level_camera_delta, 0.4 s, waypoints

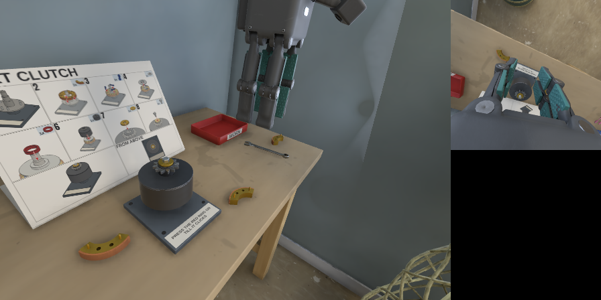R 64 93 293, 1 100 0, -50 0 -86, 44. Camera 375, 5 50 86, 100 -10 0

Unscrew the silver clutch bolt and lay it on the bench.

R421552533501582500501
